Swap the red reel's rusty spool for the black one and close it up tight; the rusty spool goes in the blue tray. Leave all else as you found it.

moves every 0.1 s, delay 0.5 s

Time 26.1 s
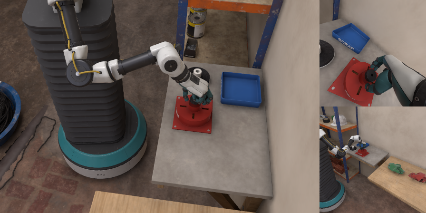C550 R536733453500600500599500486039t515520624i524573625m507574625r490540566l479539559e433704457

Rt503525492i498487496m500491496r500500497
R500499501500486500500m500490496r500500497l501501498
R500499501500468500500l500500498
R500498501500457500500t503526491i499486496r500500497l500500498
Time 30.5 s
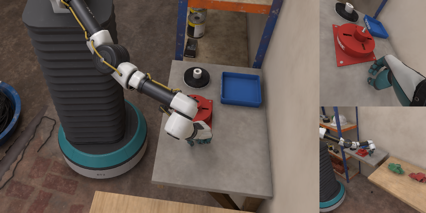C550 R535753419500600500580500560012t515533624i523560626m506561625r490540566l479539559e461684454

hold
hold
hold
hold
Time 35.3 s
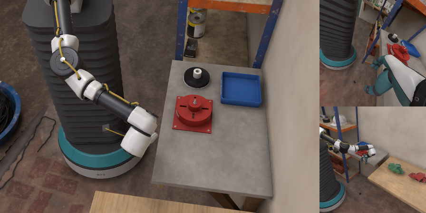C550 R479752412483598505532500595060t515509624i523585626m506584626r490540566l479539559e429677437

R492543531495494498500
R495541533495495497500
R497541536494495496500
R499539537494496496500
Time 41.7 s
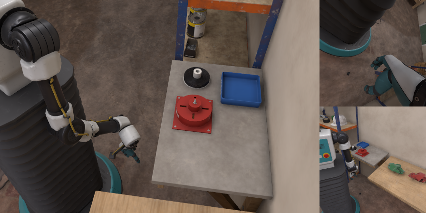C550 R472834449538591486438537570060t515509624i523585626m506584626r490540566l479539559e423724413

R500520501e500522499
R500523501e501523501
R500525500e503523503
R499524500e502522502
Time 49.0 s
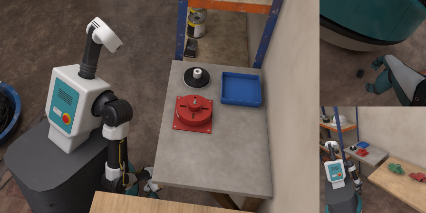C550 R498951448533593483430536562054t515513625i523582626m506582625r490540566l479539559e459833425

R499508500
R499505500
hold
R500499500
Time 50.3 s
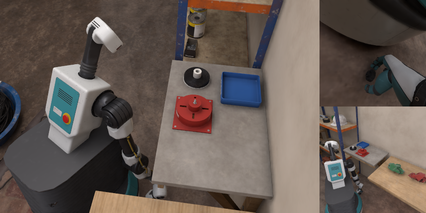C550 R498965447531593482428536560056t515511624i523582626m506583625r490540566l478539560e474836445

hold
R500498500t500505500i500495500m500495500
Rt500504500i500495500m500495500
Rt500504500i500495500m500495500
Ri500494500m500495500
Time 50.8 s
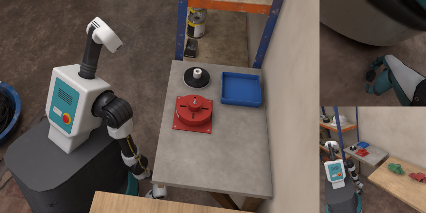C550 R498964447531593482428536560051t515514624i523580626m506580625r490540566l478539560e474836444

Rt500504500i500494500m500495500
Rt500504500i500494500m500495500
Rt500504500i500494500m500495500
Rt500499500i500499500m500495500
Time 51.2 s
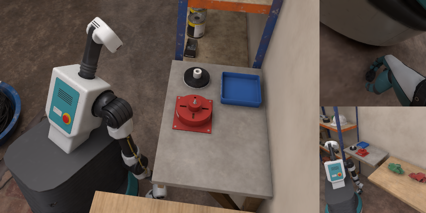C550 R498964447531593482428536560041t515518624i523574626m506574625r490540566l478539560e474836445

Rt501514497i499493498m500494498r500500499l501500499
Rt502529492i499487496m500489495r500500497l501500497
Rt502527492m500491495
R499495500t501520495i499491498m500491497r500500497l500500497
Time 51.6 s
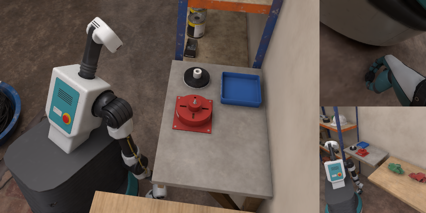C550 R498964447531593482428536560032t515520625i524568626m506569626r490540566l478539560e474836445

R499491501t500512498i499498500m500492498r500500497
R499485500t499505499i500501500m500494498r500501498l500501498
R500479500t499504499l500501500
R499472501501501499500
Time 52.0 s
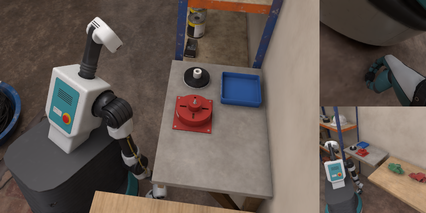C550 R499964447531593482428536560025t516525624i524562624m506568625r490540563l479539557e474836444

R499466504502502498500r500500501l500500501
R497462505504502498500
R495460508505502497500
R494463510504502498500
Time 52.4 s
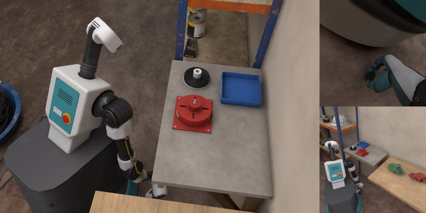C550 R498959447531593482428536560026t516524624i524563625m506568625r490541561l479540555e466836434

R496471509503502498500
R498481506
R499491502
hold
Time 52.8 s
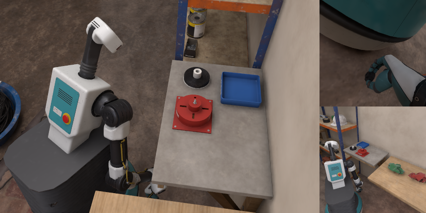C550 R497944450533593485431535563026t516524624i524563625m506568625r490541562l478540556e455830418

R499499500
hold
B501502498
B504507490
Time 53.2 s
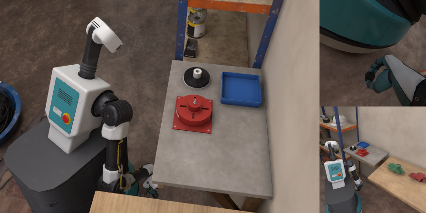C550 R496936452534593487433534566026t516524624i524563625m506568625r490541562l478540556e451827413

B508513479
B513521468
B518527458
B522534448
B526539440
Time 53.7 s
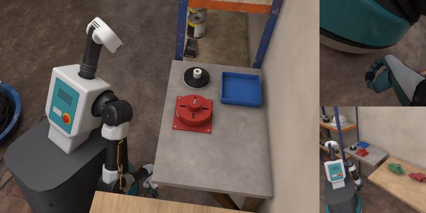C550 R495936453534593486434534567026t516524624i524563625m506568625r490541562l478540556e450827414

B529543433
B531545428
B533548423
B536551419
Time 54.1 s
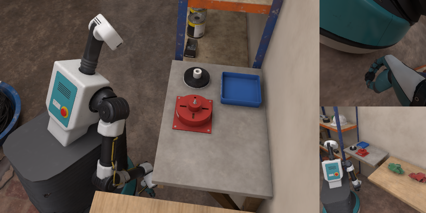C550 R491936454532593483442534574026t516524624i524563625m506568625r490541562l478540556e441827421

B536552419
B535551420
B534549422
B533547425
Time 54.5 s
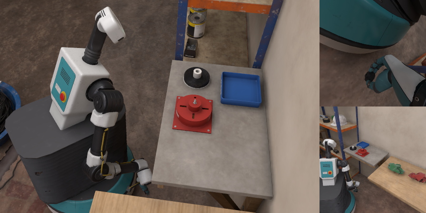C550 R483936458528593476459534584026t516524624i524563625m506568625r490541562l478540556e427827436

B530544430
B527540438
B523534447
B519529454
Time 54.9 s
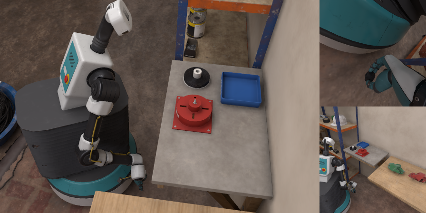C550 R474936466521593470482534592026t516524624i524563625m506568625r490541562l478540556e416827457

B514523464
B509515477
B505508487
hold
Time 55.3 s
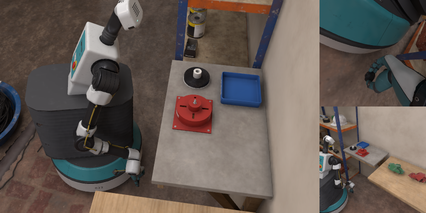C550 R470936473515593467499534594026t516524624i524563625m506568625r490541562l478540556e411827474

hold
R500498500
hold
hold
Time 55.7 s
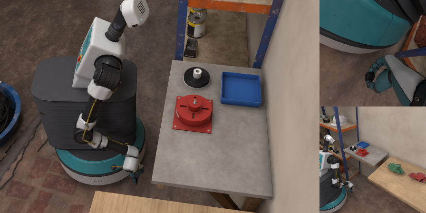C550 R469936475513593466505534594026t516524624i524563625m506568625r490541562l478540556e409827482

hold
R500497500
R501495500e501497500
R502491500e502494500
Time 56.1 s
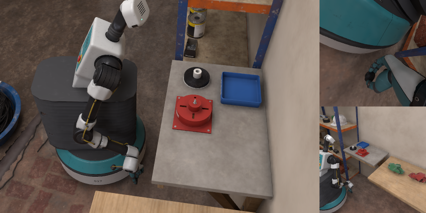C550 R469936475513593466505534594026t516524624i524563625m506568625r490541562l478540556e409827482

R502488500500500499500e502490501
R501485501e502486502
R501481501e502482502
R501478500e503480502
R500476500t498506499i500501501r500500501e502478502
R500473500e500476501
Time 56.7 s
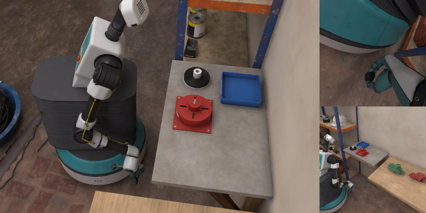C550 R470933474513593466505534594026t516524624i524563625m506568625r490541562l478540556e410825482

R500472501e499476501
R500476501e500478502
R500478500e502479502
R500479500t500507499i499499500m500493498e502478502
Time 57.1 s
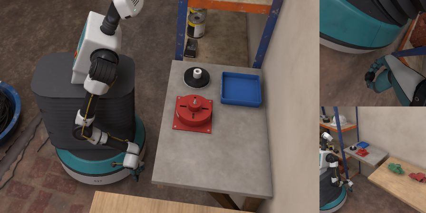C550 R470925474514593466505534594026t515524624i524563625m506568625r490541562l478540556e410817483

R500478500500500499500e502478501
R499478500e501478501
R499476500e501477501
R499478501e503477502
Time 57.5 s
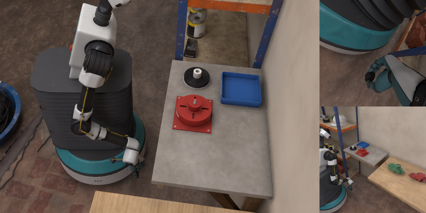C550 R471916475514593466505534594026t515524624i524564625m506568625r490541563l478540556e410807483

R500477500e503478502
R500478500e503478501
R499476500e501478501
R499478501e502478501
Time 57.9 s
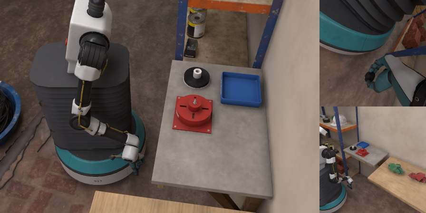C550 R471906475515593466505534594026t515525624i523563626m506568625r490541563l478540556e410798484

R499478501e503478502
R500477501e502477501
R500476500e502478501
R498476500500500501500e501478501
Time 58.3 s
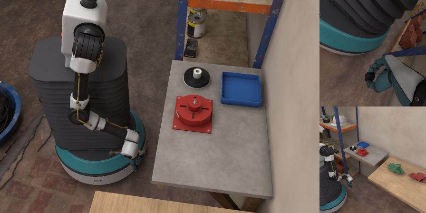C550 R471898474515593466505534594026t515525624i523563626m506568625r490541563l478540556e411788485

R499477501e501478501
R500478501e502479501
R500479500e502479501
R500478500e501479501
